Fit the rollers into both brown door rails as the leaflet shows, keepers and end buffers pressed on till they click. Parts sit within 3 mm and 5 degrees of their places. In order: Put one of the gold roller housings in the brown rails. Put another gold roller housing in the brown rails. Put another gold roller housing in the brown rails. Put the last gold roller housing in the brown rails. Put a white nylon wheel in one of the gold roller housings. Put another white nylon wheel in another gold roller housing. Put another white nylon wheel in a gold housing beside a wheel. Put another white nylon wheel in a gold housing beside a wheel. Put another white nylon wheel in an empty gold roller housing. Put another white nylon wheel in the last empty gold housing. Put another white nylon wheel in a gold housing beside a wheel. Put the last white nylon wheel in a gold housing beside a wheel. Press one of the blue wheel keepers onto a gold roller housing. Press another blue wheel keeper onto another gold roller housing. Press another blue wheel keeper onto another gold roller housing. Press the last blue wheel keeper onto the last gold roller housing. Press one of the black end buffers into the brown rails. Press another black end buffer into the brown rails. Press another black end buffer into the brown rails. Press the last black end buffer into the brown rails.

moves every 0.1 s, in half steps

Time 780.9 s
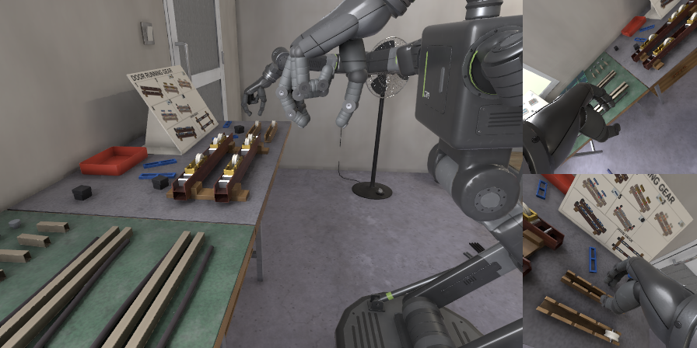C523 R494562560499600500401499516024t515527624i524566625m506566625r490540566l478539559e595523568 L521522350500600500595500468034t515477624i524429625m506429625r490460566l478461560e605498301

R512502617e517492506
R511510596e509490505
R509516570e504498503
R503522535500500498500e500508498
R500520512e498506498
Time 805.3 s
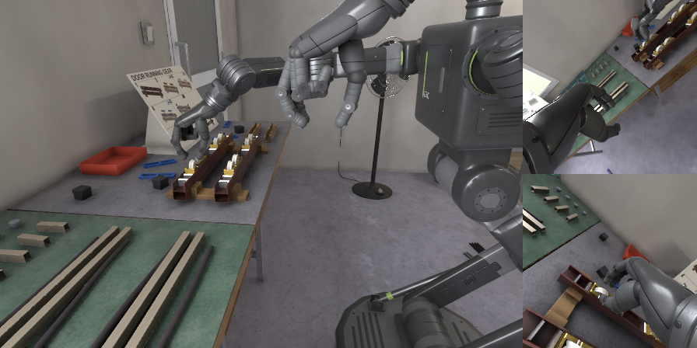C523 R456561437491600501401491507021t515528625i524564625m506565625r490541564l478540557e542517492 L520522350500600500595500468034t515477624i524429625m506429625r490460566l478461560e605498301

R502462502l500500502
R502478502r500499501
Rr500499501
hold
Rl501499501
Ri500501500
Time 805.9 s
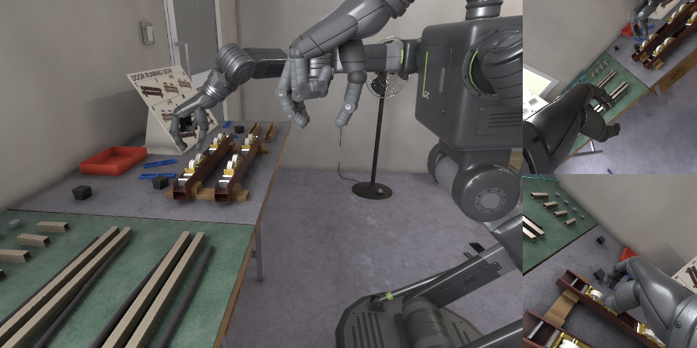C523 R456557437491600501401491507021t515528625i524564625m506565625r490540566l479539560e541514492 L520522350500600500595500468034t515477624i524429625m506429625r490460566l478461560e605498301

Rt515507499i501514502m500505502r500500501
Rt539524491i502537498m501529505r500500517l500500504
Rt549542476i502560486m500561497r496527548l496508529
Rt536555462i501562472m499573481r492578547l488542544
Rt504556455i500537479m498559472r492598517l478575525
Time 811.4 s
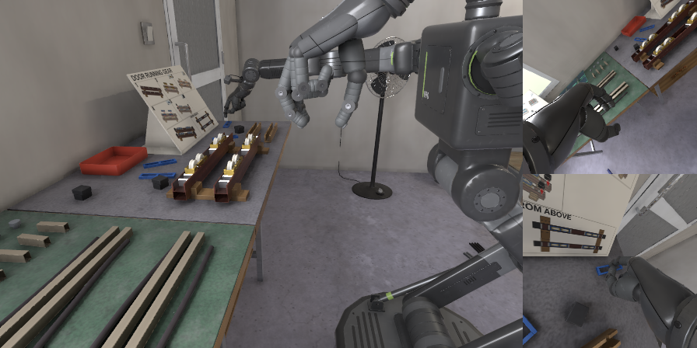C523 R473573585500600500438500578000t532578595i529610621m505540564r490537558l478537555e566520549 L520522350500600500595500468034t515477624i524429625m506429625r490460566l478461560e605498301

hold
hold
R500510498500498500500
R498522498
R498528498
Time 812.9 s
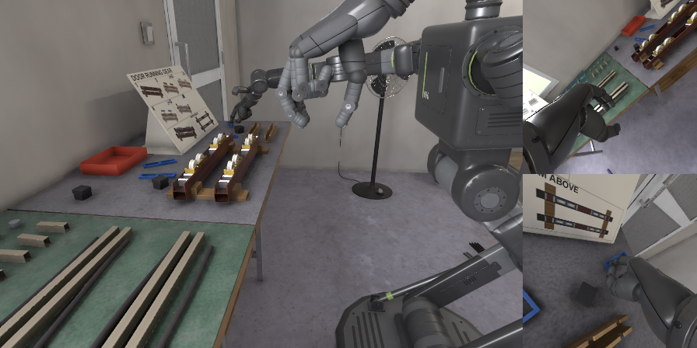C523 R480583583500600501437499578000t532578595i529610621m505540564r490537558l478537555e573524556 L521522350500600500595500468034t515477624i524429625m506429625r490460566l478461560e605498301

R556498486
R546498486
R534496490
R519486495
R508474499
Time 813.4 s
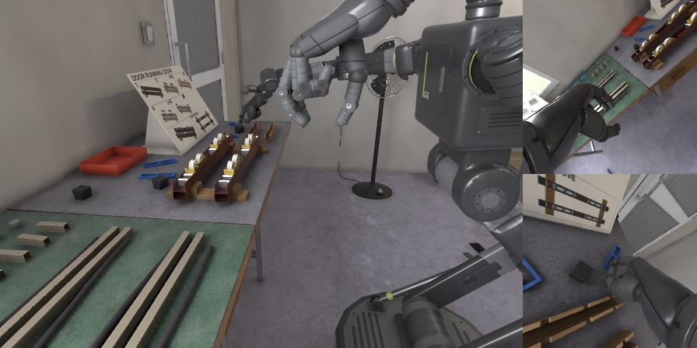C523 R489581580500600500437500578000t532578595i529609621m505540564r490537558l478537555e584523563 L521522350500600500595500468034t515477624i524429625m506429625r490460566l478461560e605498301

R500464500i500501500
R500462502
R500464500
R500468500
R500480498
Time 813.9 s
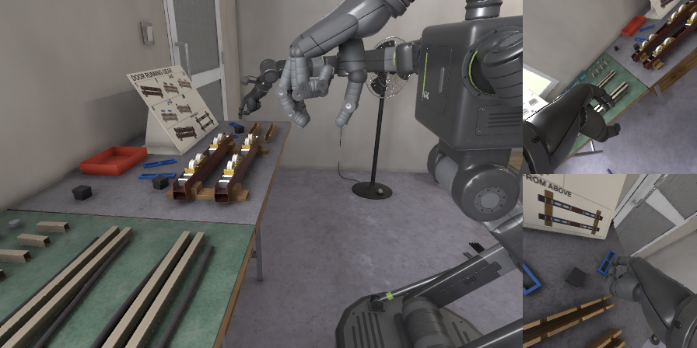C523 R489573581500600500437500578000t532578595i529610621m505540564r490537558l478537555e584520563 L521522350500600500595500468034t515477624i524429625m506429625r490460566l478461560e605498301

hold
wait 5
Rt500499502i499499500
Rt499484516i496499501m500500502r500500501
Rt494457529i491497502m501501505r500501503l500501501
Rt489431528i491496502m501500506l501501502
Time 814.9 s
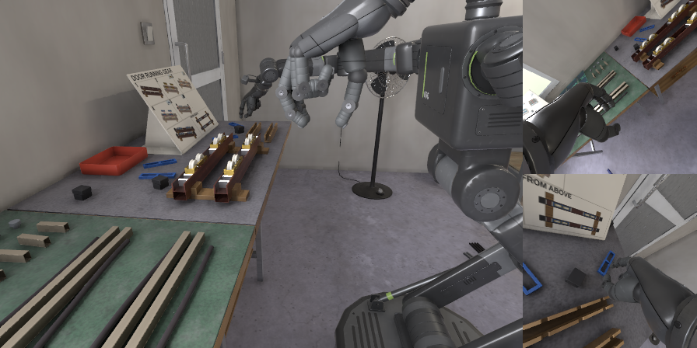C523 R489573580500600500437500578007t530553617i522609623m506541567r490538560l478538555e584520563 L521522350500600500595500468034t515477624i524429625m506429625r490460566l478461560e605498301

Rt486428514i492496502m501502507r500502505
Rt487448501i494498501m500503506l501500502
Rt492472495i497499500
Rt496489497r500500502l500500501
Rr500501502l500501501
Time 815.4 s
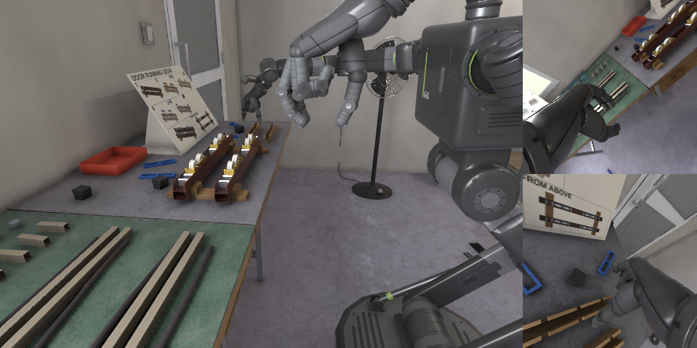C523 R489573580500600500437500578070t515488623i515602625m506544574r490539565l479538558e584520563 L521522350500600500595500468034t515477624i524429625m506429625r490460566l478461560e605498301

R504498501500496500500t500508501i500497501l500501502
R508498497500490500500t500513501i499492500
R517498494500480500500i499489500
R525498491500472500500t500509499i500491498
R532498488500464500500t500509494i500490490e547488523
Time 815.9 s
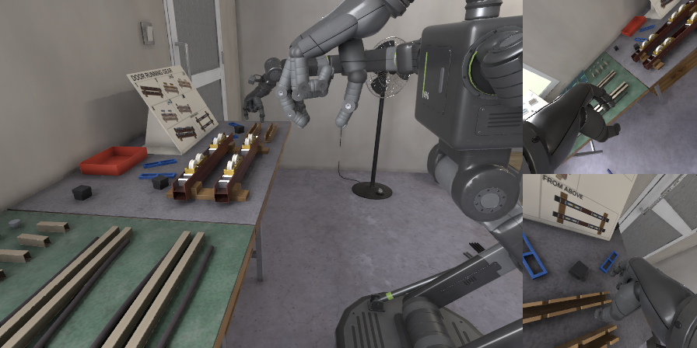C523 R492573579500600500426500568049t515503624i515589625m506544574r490540566l478539560e589520566 L521522350500600500595500468034t515477624i524429625m506429625r490460566l478461560e605498301

R534498487500460500500t501513485i501488482
R534496487500458500500t501511484i501490484
R534496487498458500500t501509488i502491491
R534496487498458500500i501497498
R534498487500458500500i501496500
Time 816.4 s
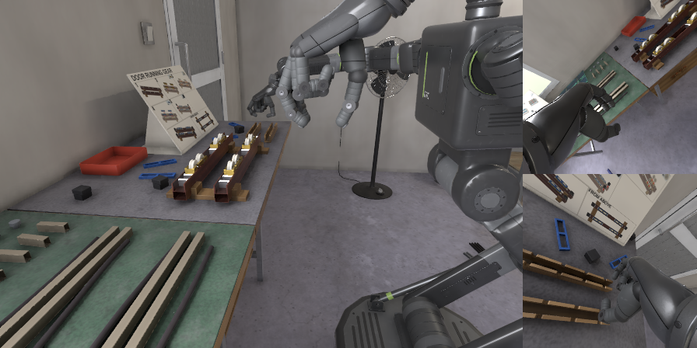C523 R501572576500600500407500538026t517518607i517574607m506544574r490540566l478539560e601518570 L521522350500600500595500468034t515477624i524429625m506429625r490460566l478461560e605498301

R534498487500458500500t500503499i499500500
R534498485498458500500i500497499m500500499r500500499l500500499
R534496487498458500500i500499500m500499500r499500500l501500500
R534498485500458500500i500498500r499500500
R534498487500458500500t500503499i500496499m500500499r500500498l500500499
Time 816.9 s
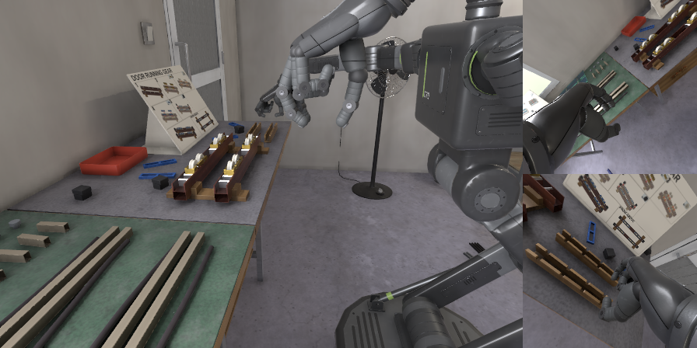C523 R509572572500600501400500503022t517521606i517572607m506543574r490540566l479539559e610517573 L521522350500600500595500468034t515477624i524429625m506429625r490460566l478461560e605498301

R534498487500458500500t500499500i500499500m500501500r501500500l500501500
R534496487498458500500t500501500i500501500l500500501
R534498485498456500500t500500501m500500501r500500501l500500501
R534498485500456500500
R534498487500458498500
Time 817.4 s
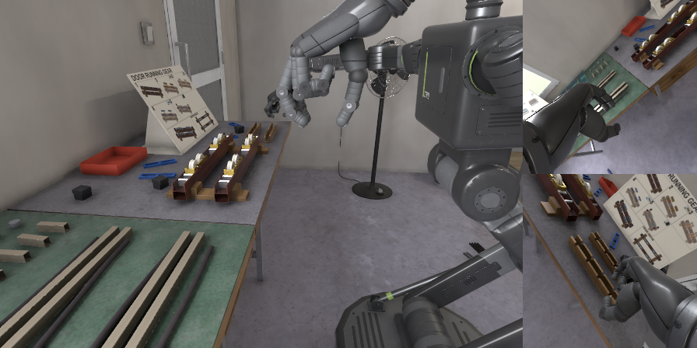C523 R518572569500600501405500468021t516522607i517572607m506544574r490540566l478539560e616517573 L521522350500600500595500468034t515477624i524429625m506429625r490460566l478461560e605498301

R532496486500460498500
R530496488498460500500
R526498489500466500500
R519500493500476500500
R511500495500486500500
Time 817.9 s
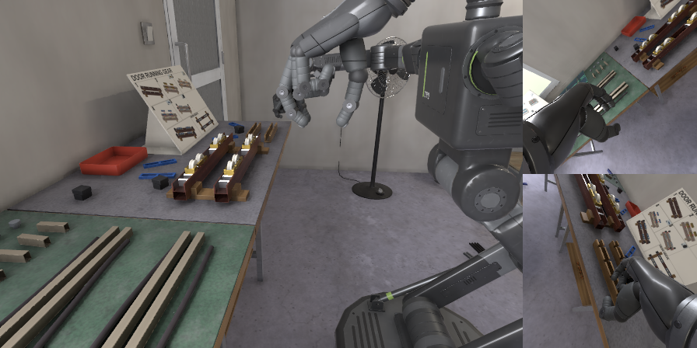C523 R524572566499600500418500443021t516522607i517572607m506544574r490540566l478539560e618517573 L521522350500600500595500468034t515477624i524429625m506429625r490460566l478461560e605498301

hold
hold
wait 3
R498500498
R498500498500500498500
hold
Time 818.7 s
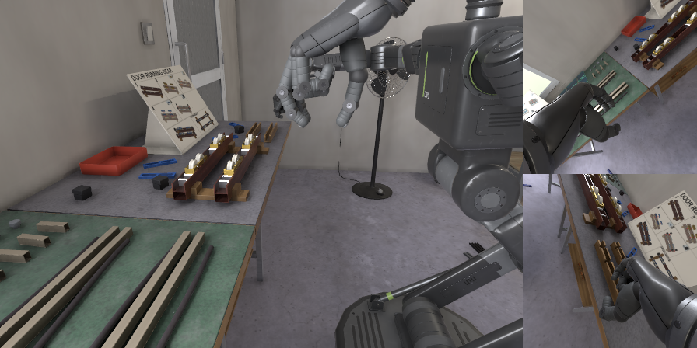C523 R524572566500600500419500442021t516522607i517572607m506544574r490540566l478539560e618517573 L521522350500600500595500468034t515477624i524429625m506429625r490460566l478461560e605498301

hold
hold
B506498500
B517494500
B530489500
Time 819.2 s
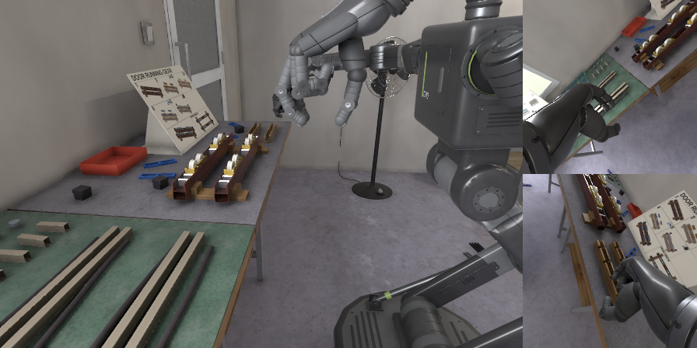C523 R523571567500600501419500442021t516522607i517572607m506544574r490540566l478539560e615517575 L520521351499600501595501468034t515477624i524429625m506429625r490460566l478461560e602498302

B541484499
B551480499
B557478499
B560477500
B560476500
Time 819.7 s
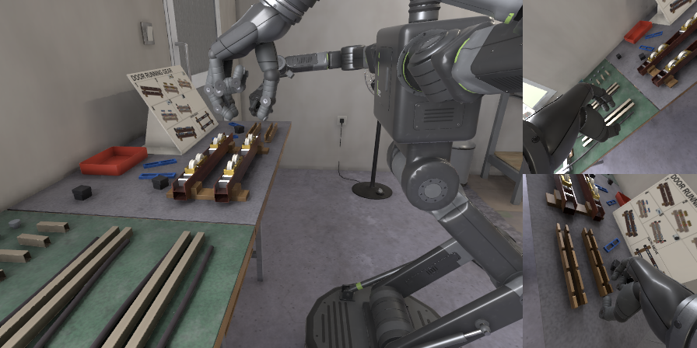C523 R500572580501600500418501442021t516522607i517572607m506544574r490540566l478539560e591517589 L496522364500600500595500467034t515477624i524429625m506429625r490460566l478461560e577499316

B558477500
B554479499
B547482499
B536486500
B525490500
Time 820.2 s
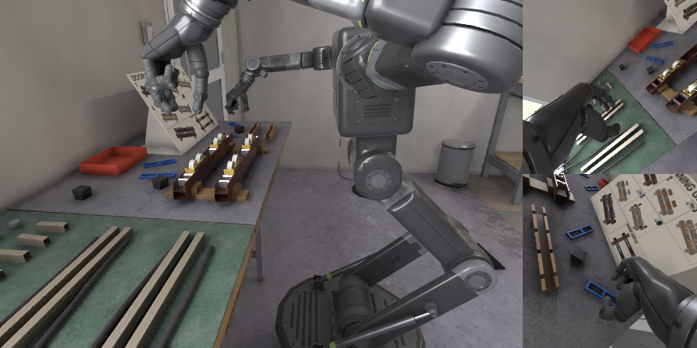C523 R474572596501600500418501442021t516522607i517572607m506544574r490540566l478539560e567517603 L469522380500600500594500467034t515477624i524429625m506429625r490460566l478461560e553498330

B513495500
hold
hold
hold
hold
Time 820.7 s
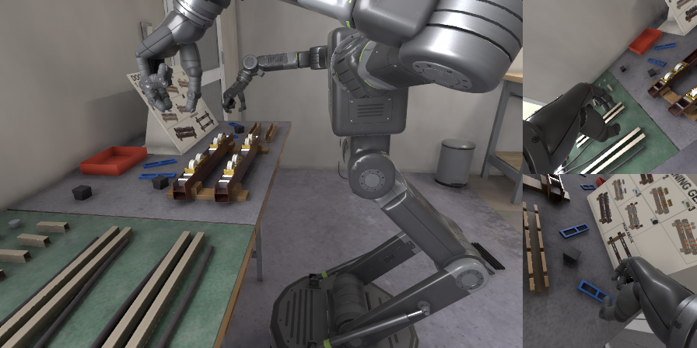C523 R471571598500600500418500442021t516522607i517572607m506544574r490540566l478539560e564517605 L466521382500600500595501467034t515477624i524429625m506429625r490460566l478461560e550498332

hold
hold
hold
hold
R500510500
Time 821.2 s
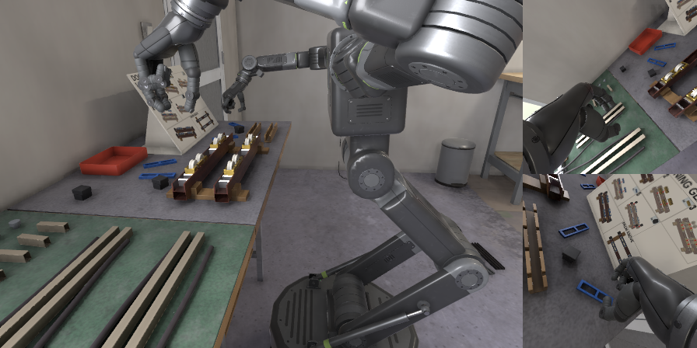C523 R470572598500600500418500442021t516522607i517572607m506544574r490540566l478539560e564517605 L466522382500600500595500467034t515477624i524429625m506429625r490460566l478461560e550498332

R502524500
R502534500
R500534502
R500528502
R500520500
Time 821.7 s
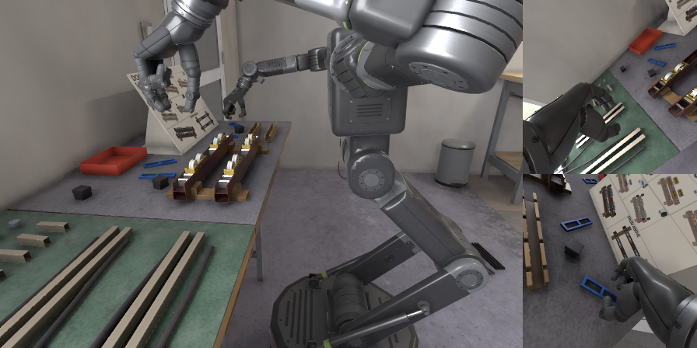C523 R470578598500600500418500442021t516522607i517572607m506544574r490540566l478539560e563518605 L466522382500600500595500467034t515477624i524429625m506429625r490460566l478461560e550498332

hold
hold
R498498500
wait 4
R500510500
R500520500
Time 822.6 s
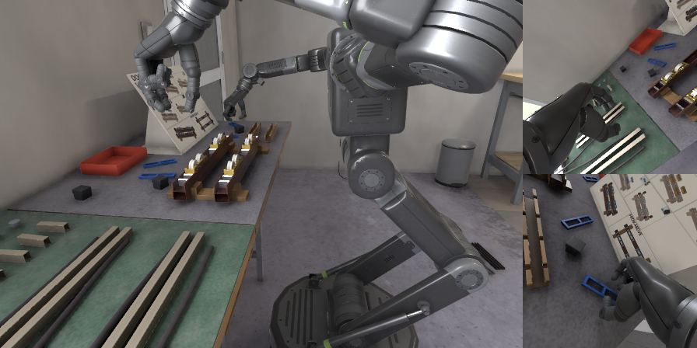C523 R470580598500600500418500442021t516522607i517572607m506544574r490540566l478539560e563519605 L466522382500600500595500467034t515477624i524429625m506429625r490460566l478461560e550498332

R500528500
R500528500
R500524500
R500518500
hold
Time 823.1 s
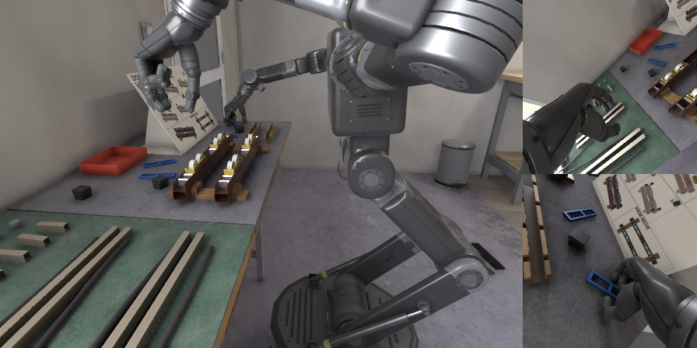C523 R471587598500600500418500442021t516522607i517572607m506544574r490540566l478539560e562520605 L466522382500600500595500467034t515477624i524429625m506429625r490460566l478461560e550498332

hold
Rt501503500i500498501
Rt501505500i500496501
hold
R500502500i500495501
Rt500502500i501495500
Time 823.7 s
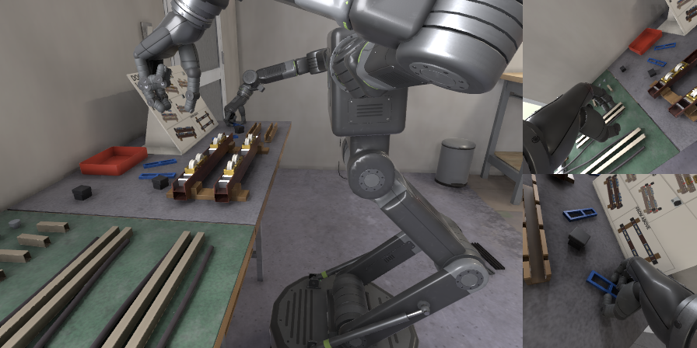C523 R470587598500600500418500442014t517526607i517568608m506544574r490540566l478539560e562520605 L466522382500600500595500467034t515477624i524429625m506429625r490460566l478461560e550498332

Ri501495500
Rt500502500i500495500
Rt500500499i499500500
Rt500501499i500499499m500500499r500500499l501500499
Rt500502499i500497499m500500497r500500497l501500497
R500500500
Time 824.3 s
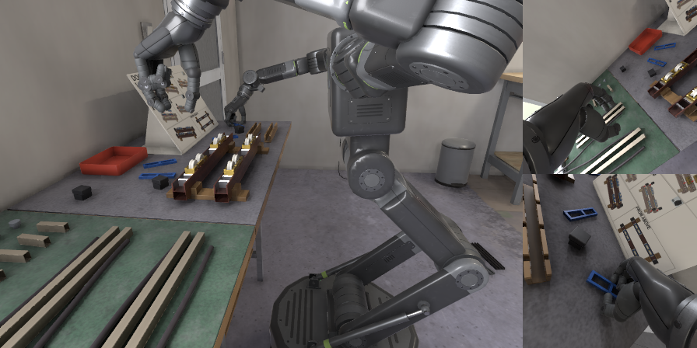C523 R471587598500600500418500442012t517527606i518565607m506544574r490540565l479539559e562520605 L466522382500600500595500467034t515477624i524429625m506429625r490460566l478461560e550498332

R500496500t500503499m500500497r500500497
R500492500i500496499m500500497r500500497l501500497
R498488500i501495499m500500497
R498484498t500503499m500500497r500500497
R499474494m500500497l500501498
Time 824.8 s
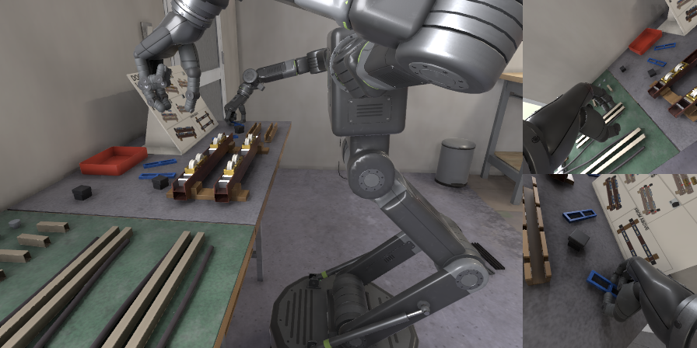C523 R471586598500600500418500442010t517529606i518564608m506544569r490540561l479539555e563520605 L466522382500600500595500467034t515477624i524429625m506429625r490460566l478461560e550498332

R498462486500502502500
R496452457500510502500m500501497r500501498
R494450426500516500500
R493456400500520500500l500501499
R493468388500524500500
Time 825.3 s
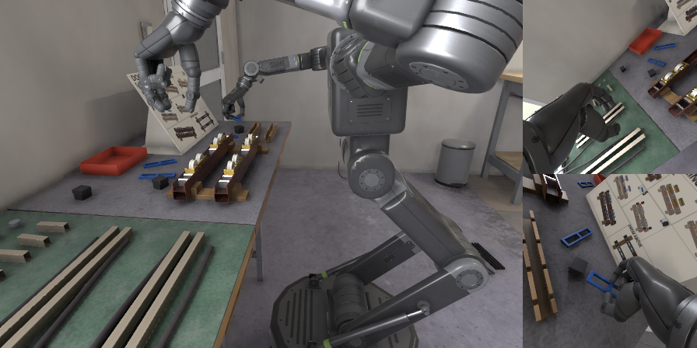C523 R470575586500600500414500450010t517529606i518564608m506545564r491541558l479540553e566517605 L466522382500600500595500467034t515477624i524429625m506429625r490460566l478461560e550498332

R492474384498526500500r499502499
R492478384498526500500
R492478384498526500500e460502497
R492478384500524500500
R492478384500526500500
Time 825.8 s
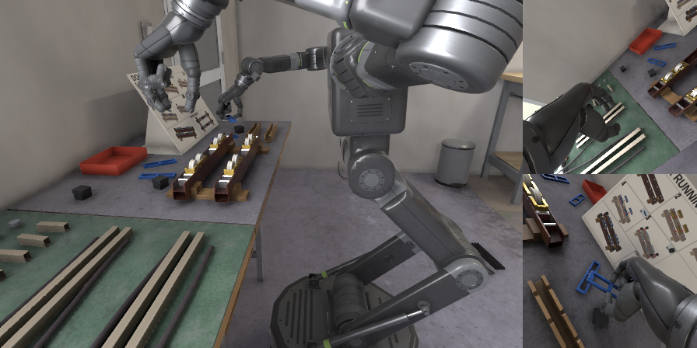C523 R468570557500600500405500469010t517529606i518564608m506545564r490542557l479541552e559518604 L466522382500600500595500467034t515477624i524429625m506429625r490460566l478461560e550498332

R492478382500526500500
R492478384498526500500
R491478386498526500500e392514465
R492478384500526500500e379508453
R492478384500526500500
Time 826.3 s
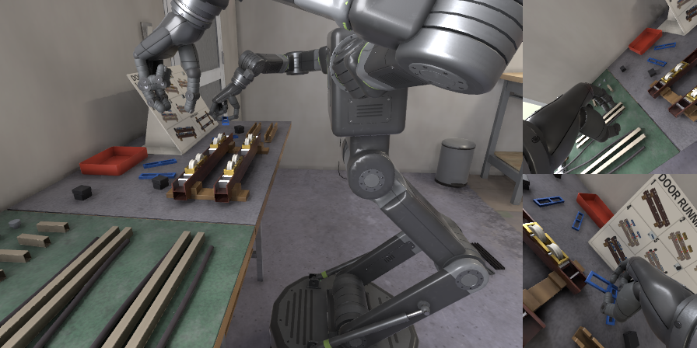C523 R467565532500600500401500488010t517529607i518564608m506545564r490542557l479541552e535521598 L466522382500600500595500467034t515477624i524429625m506429625r490460566l478461560e550499332

R494478384500524500500
R494480384500524500500
R493482386500524500500
R495488390500524498500e394500391
R495506417500520500500e425502411
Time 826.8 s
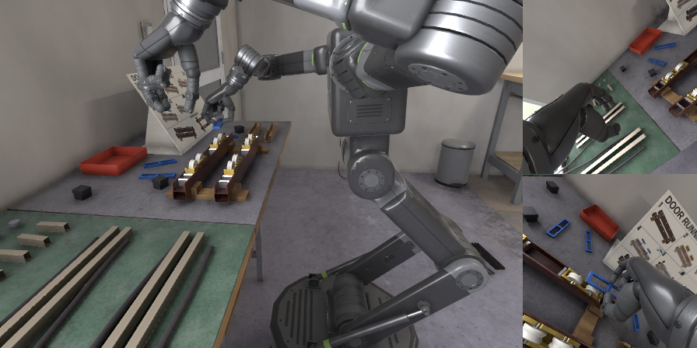C523 R465560501500600500401500511010t517529607i518564608m506545564r490542557l479541552e506523575 L465522382500600500595500467034t515477624i524429625m506429625r490460566l478461560e550499332

R497522447500512500500
R501530478
R501524494498502500500
R502514502
hold
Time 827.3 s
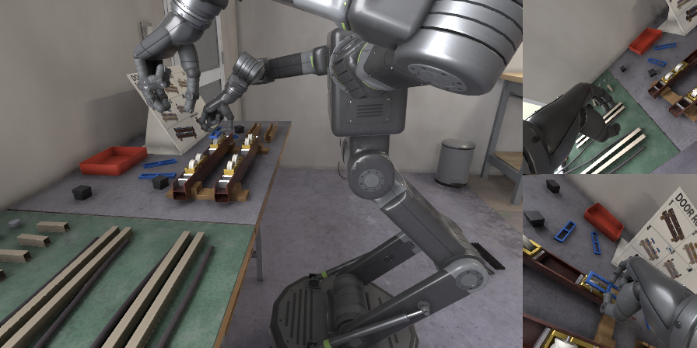C523 R465565493500600500401500517010t517529607i518564608m506545564r490542557l479541552e501526568 L466522382500600500595500467034t515477624i524429625m506429625r490460566l478461560e549499332

hold
hold
hold
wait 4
R501498504
hold
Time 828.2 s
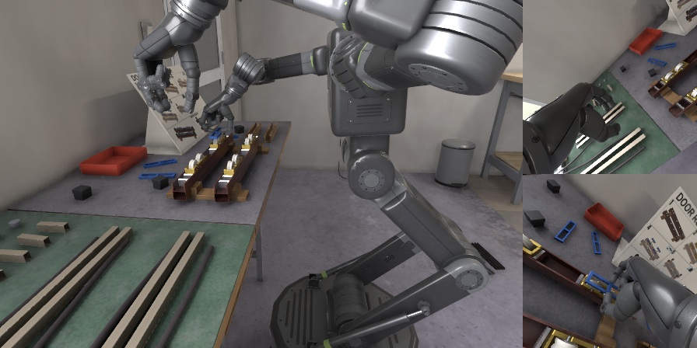C523 R465566493500600500401500517010t517529607i518564608m506545564r490542557l479541552e501526568 L466522382500600501595500467034t515477624i524429625m506429625r490460566l478461560e550499332

Rt501502499i501495497
hold
hold
R500502502497502492500
R498504502494502483500
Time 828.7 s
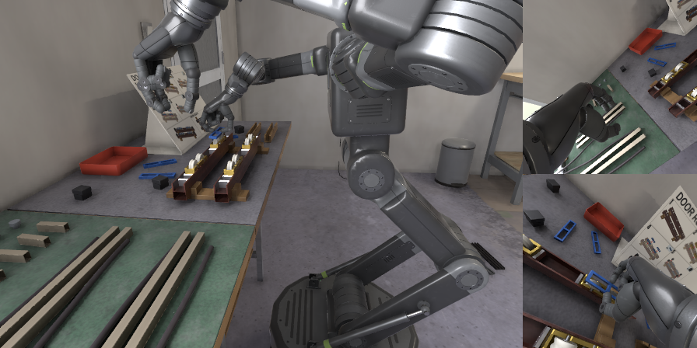C523 R465566494501600499401502517011t519528607i518564607m506545564r490542557l479541552e501526568 L466522382500600501595500467034t515477624i524429625m506429625r490460566l478461560e550499332

R498504502494502485500
hold
R501506504500500498500
R502510502
R502514502
